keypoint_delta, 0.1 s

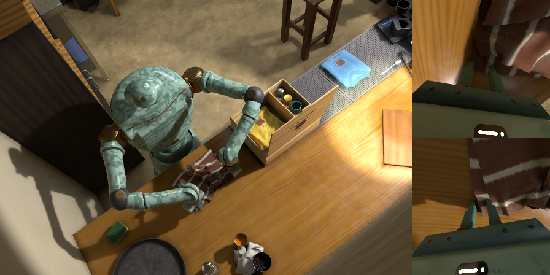R -287 1637 436, 1 100 1, 58 -1 81, 25. L -111 1636 603, 1 100 0, -60 1 80, 33. Base. Camera 1650, -13 89 44, 99 15 0

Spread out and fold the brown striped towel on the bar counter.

R501503500502500504497500496 L501503499502500497496500505 B500500500
